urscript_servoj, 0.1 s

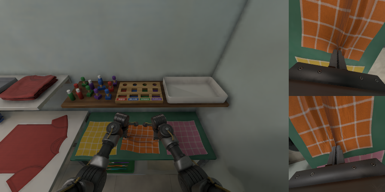R joints 22 -8 -20 75 -2 -96 116, 532 -84 749, 4 0 -100, 100 -6 4, 2. L joints 22 -6 -12 75 -9 -96 -72, 546 136 749, 3 0 -100, -100 6 -3, 3. Torso joints 795. Base. Head 0 41. Camera 134 0 1498, 75 0 -66, 0 -100 0
servoj([0.3830, -0.1336, -0.3484, 1.3066, -0.0309, -1.6792, 2.0313]) # right
rq_move(249) # right
servoj([0.3869, -0.0965, -0.2044, 1.3162, -0.1535, -1.6819, -1.2577]) # left
rq_move(249) # left
set_torso([0.795])
set_base([0.000, 0.000, 0.0000])
set_head([0.0014, 0.7218])

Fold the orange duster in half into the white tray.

servoj([0.3313, -0.0959, -0.4111, 1.4321, -0.0175, -1.6897, 2.0667]) # right
rq_move(246) # right
servoj([0.3204, -0.0736, -0.2405, 1.4557, -0.1538, -1.6840, -1.2320]) # left
rq_move(245) # left
set_base([0.000, 0.000, 0.0001])
